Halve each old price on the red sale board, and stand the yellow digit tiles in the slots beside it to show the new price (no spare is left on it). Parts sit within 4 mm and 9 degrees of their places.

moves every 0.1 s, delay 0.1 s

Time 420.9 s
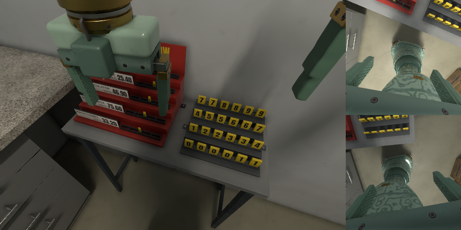C548 R550533283500600499598500481110e614500259 L482551301500600501598500481110e413513310 E511548

hold
B501498495
B504493484
B507487468
L503500500 B510481453
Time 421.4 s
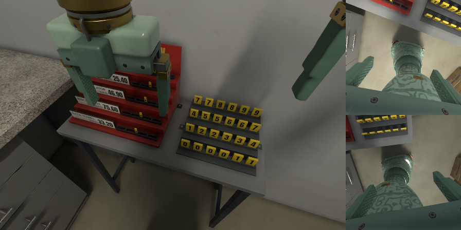C548 R550532283501600499598499481110e614500260 L482551301501600501598500481110e412513309 E511548

B513476442
B515473434
R501499499 B515471430
B515471431
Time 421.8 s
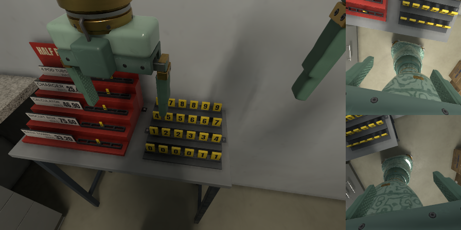C548 R550533283500600499598500481110e611500261 L482551301500600500598500481110e409513307 E511548

B514473436
B512477443
B509482454
L498499499 B507488469
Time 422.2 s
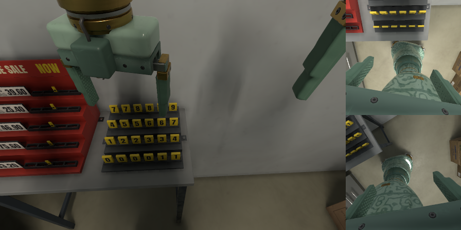C548 R550533283500600499598500481110e612500260 L482551301500600500598500481110e410513308 E511548

B504494486
hold
hold
hold
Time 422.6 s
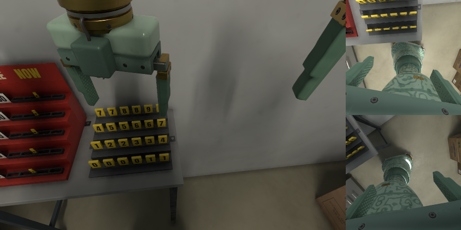C548 R550532283500600499598500481110e614500259 L482551301500600500598500481110e413513310 E511548

hold
hold
hold
hold
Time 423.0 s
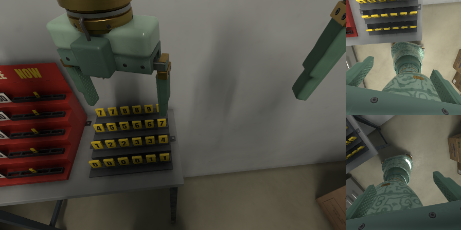C548 R550532283500600499598500481110e614500259 L482551301500600501598500481110e413513310 E511548

E505499
E526494
E558487
E591480
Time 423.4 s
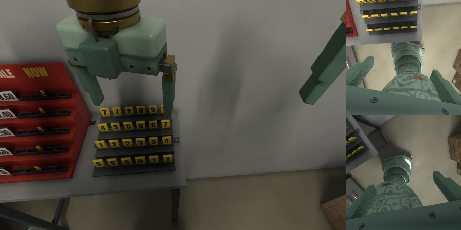C547 R553533280500600499597500476110e615500252 L486551302500600501597500476110e417513315 E514548

E615475
E624472
E616474
E591480
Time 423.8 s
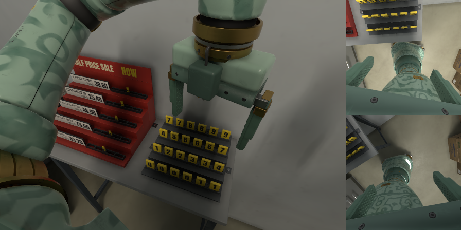C541 R569535250500600499575500434110e613502197 L520553300500600500575500434110e464515342 E542542

E555488
hold
hold
hold
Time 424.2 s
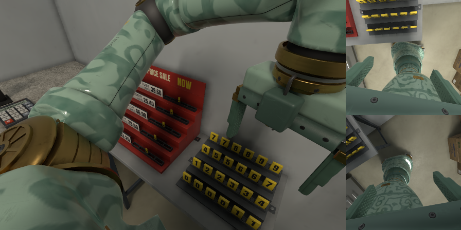C538 R572536232500600499557500418110e601503170 L536554292500600500557500418110e493516347 E556538

hold
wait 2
L499503503500496500460
L497507508500491500460
L496511513500487500460
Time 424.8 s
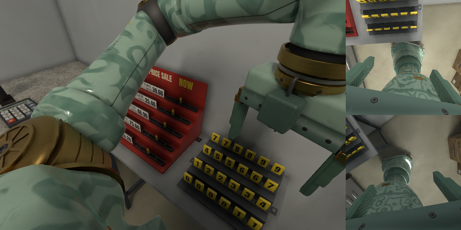C538 R572536232500600499556500417110e601503169 L536555293500600500559500419093e493517348 E556538

L495513516500483500460
L495514517500481500460
L495515518500481500484
L495515518500481499500
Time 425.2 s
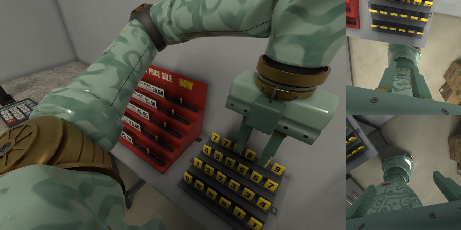C538 R572536232500600499556500417110e601503169 L534560299500600500576500435029e488521351 E556538

L495515517500481499500
L495515518500481500500
L495515518500481500500
L495515517501481500500
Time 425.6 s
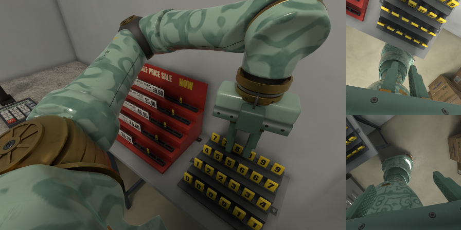C538 R572536232500600499556500417110e601503169 L532567307501600500591499459022e480527355 E556538

L495515517501481500500
L496515517500481500500
L495515517500481500500
L495514518500481500500
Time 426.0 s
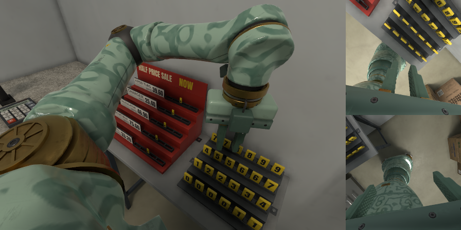C538 R572536232500600499556500417110e601503169 L530574315501600500599499487022e473532357 E556538

L495514518500481500500
L495515518500481500500
L495515517500482499500
L495515517500482499500
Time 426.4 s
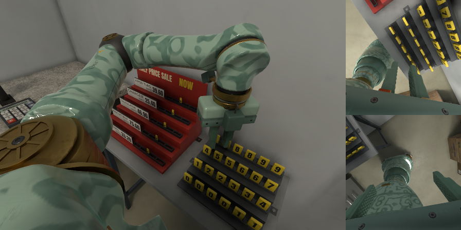C538 R572536232500600499556500417110e601503169 L528580323501600500599499516022e466537357 E556538

L496515517500481500500
L496515517500481500500
L495515518500481500500
L495515518501481500500
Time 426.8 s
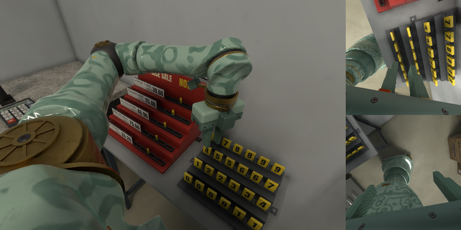C538 R572536232500600499556500417110e601503169 L526587330501600500590499543022e459541357 E556538

L495514517501481500500
L495515517500481500500
L495514517500482500500
L497512514500485500500
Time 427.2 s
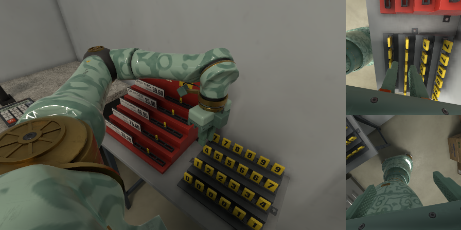C538 R572536232500600499556500417110e601503169 L524594338501600501575499567022e454544357 E556538

L498508510500489500500
L498504505
hold
hold
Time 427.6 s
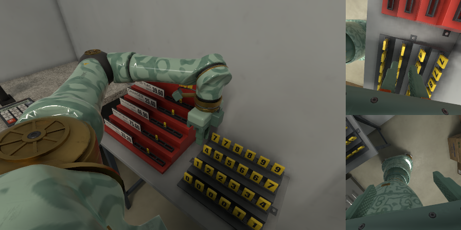C538 R572536232500600499556500417110e601503169 L522598343501600501562499578022e452545356 E556538

hold
L500499500500499500500
hold
L500496500
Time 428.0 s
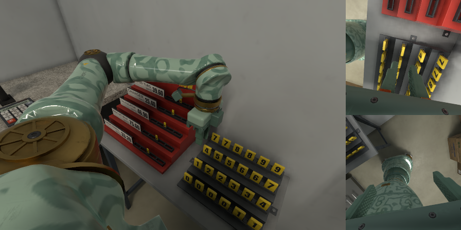C538 R572536232500600499556500417110e601503169 L522598343501600501562499579022e452545356 E556538

L500491499
L499499499
L499521499
L499538500
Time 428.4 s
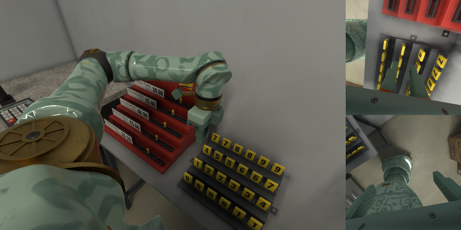C538 R572536232500600499556500417110e601503169 L522598343501600501562499579022e452545356 E556538

L500542500
L500541500500500501500
L500540499
L500534499
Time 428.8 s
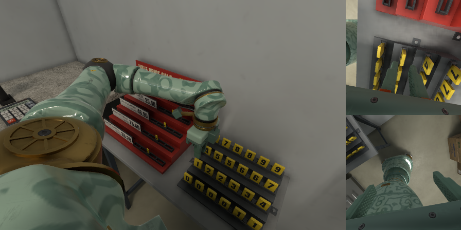C538 R572536232500600499556500417110e601503169 L522616343499600501562500578022e452550356 E556538

L500525499
L499514500
L499505500
hold
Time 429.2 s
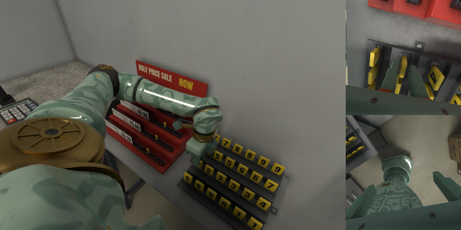C538 R572536232500600499556500417110e601503169 L522626343499600501562500578022e454555356 E556538

hold
hold
hold
L500499499
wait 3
L500499500500500500478
hold
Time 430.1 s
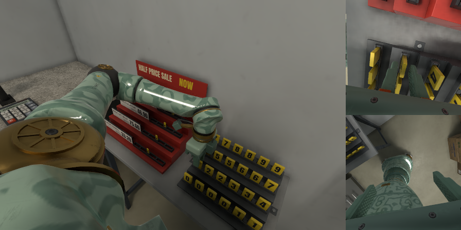C538 R572536232500600499556500417110e601503169 L522625342499600501562500578022e454555356 E556538

hold
hold
L499495499
L499487499
L497476501
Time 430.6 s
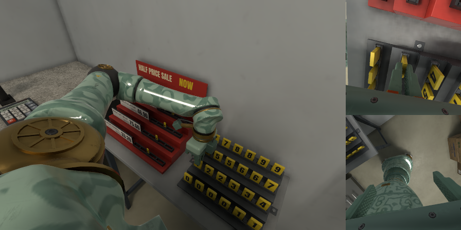C538 R572536232500600499556500417110e601503169 L522625342499600501562500578007e454554356 E556538

L492466504
L481464508
L467471515
L457481519
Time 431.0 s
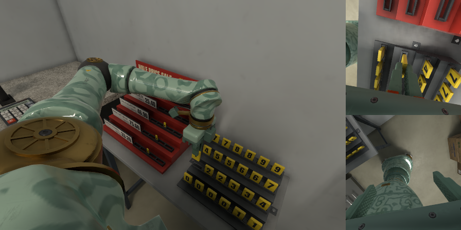C538 R572536232500600499556500417110e600503169 L518612344500600501562499578007e448549355 E556538

L452488521
L452493521
L452496522
L452499522501501500500
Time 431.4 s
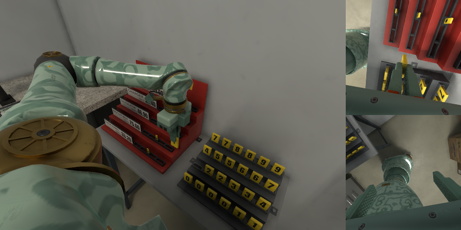C538 R572536232500600499556500417110e601503169 L499606353500600500562500578007e428543347 E556538

L452502522e465492473
L453506522
L454510522
L458517519
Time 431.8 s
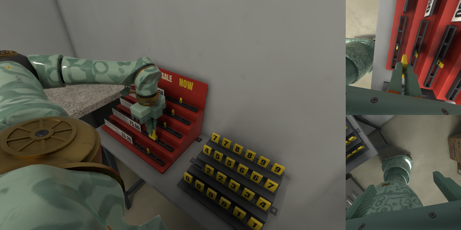C538 R572536232500600499556500417110e601503169 L478607362500600501563499578007e412539336 E556538

L469523515
L480525510
L491520505
L498512501e502505502
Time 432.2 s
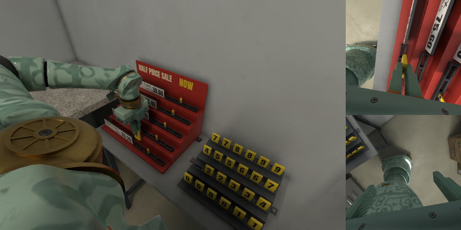C538 R572536232500600499556500417110e601503169 L464616369499600501563500578007e407538331 E556538

L500505499
hold
L500499500500499500500
hold
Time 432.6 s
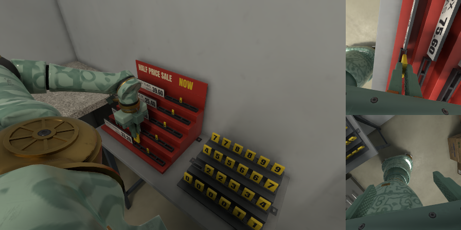C538 R572536232500600499556500417110e601503169 L463619369499600501563500578007e407538331 E556538

hold
L499507498500500499500
L499514496
L499513497
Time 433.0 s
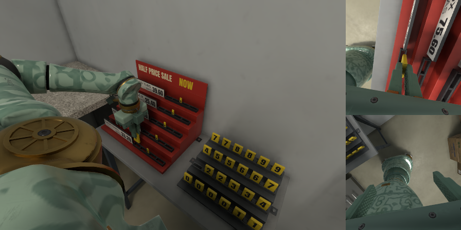C538 R572536232500600499556500417110e601503169 L463620369500600501562500578007e408539331 E556538

L499509499
L500509500
L500509500
hold
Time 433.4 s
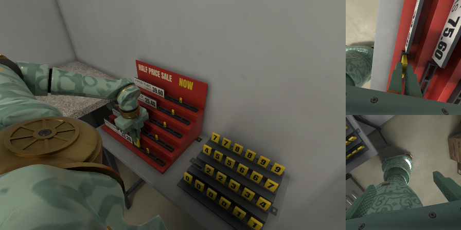C538 R572536232500600499556500417110e601503169 L463625368500600501562499578007e408539332 E556538

hold
hold
L500500500500499499515
hold
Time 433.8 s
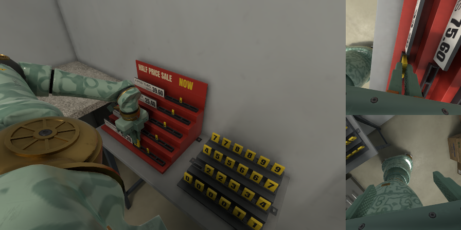C538 R572536232500600499556500417110e601503169 L463627368500600501562499578007e409539332 E556538

L500499500500500500500
hold
L500495500
L500487499
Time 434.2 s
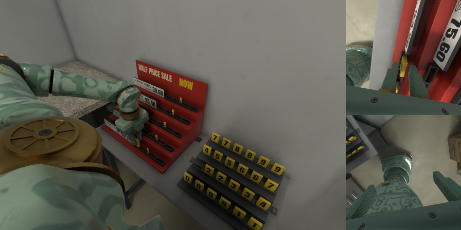C538 R572536232500600499556500417110e601503169 L463626368500600501562499579022e409539332 E556538

L502476498
L507466497e496498495
L518467492e501501501
L533475487
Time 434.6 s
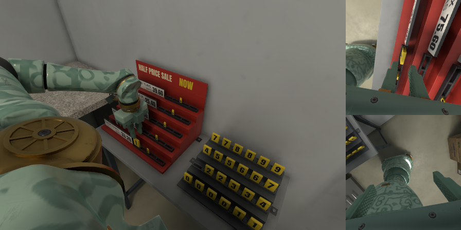C538 R572536232500600499556500417110e601503169 L465615367501600501562499579022e407538330 E556538

L544484483
L549489481
L549492481
L549493481500501501500
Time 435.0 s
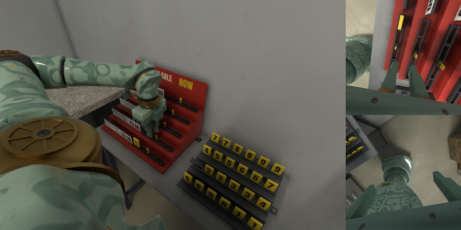C538 R572536232500600499556500417110e601503169 L484609360500600501562499579022e414540338 E556538

L548493481
L549493482
L549493482
L549493482e549505519
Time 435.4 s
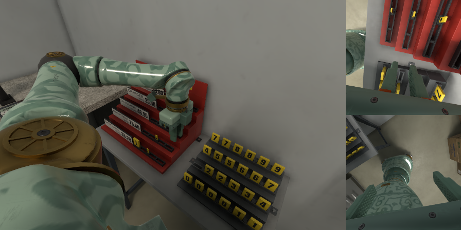C538 R572536232500600499556500417110e601503169 L505606353499600501562499578022e432544349 E556538

L548493482500500500500e552504515
L548492482e553504511
L548493480e552502508
L548493481e552502504
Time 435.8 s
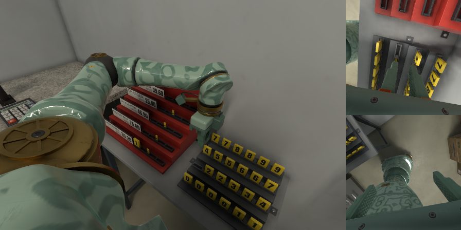C538 R572536232500600499556500417110e601503169 L527603345499600501562499578022e454547356 E556538

L548494481
L548496481499500500500
L544506483
L537522486
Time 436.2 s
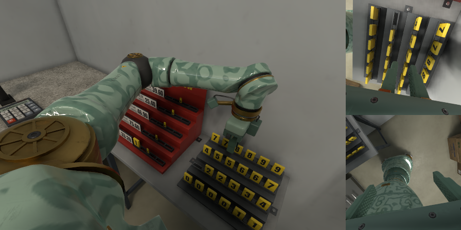C538 R572536232500600499556500417110e601503169 L548601337499600501562500579022e477547357 E556538

L525535490
L512540495
L503535499
L499525501
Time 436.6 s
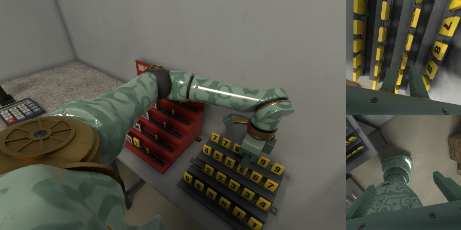C538 R572536232500600499556500417110e600503169 L557616334498600501562500578022e489554353 E556538

L499514500
L499506500
hold
hold
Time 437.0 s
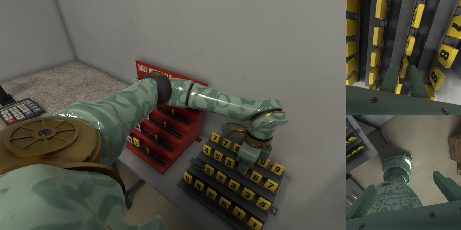C538 R572536232500600499556500417110e600503169 L557621334499600501562500578022e489558352 E556538

hold
L500499500500500500478
hold
hold
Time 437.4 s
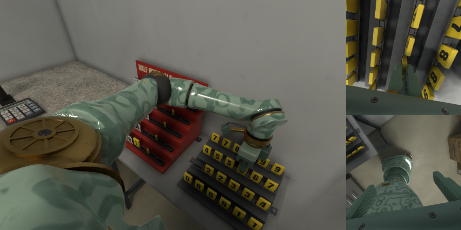C538 R572536232500600499556500417110e601503169 L557621334499600501562500578007e489558353 E556538

hold
L500495499
L500487500
L498475500
L496463500
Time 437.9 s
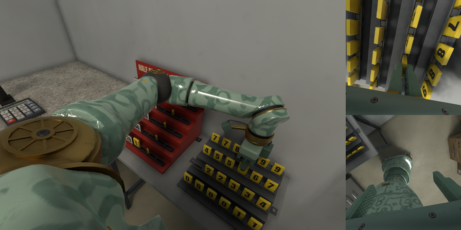C538 R572536232500600499556500417110e600503169 L557618334499600501562500578007e489557353 E556538

L489457502
L477457505
L463465507
L453477509
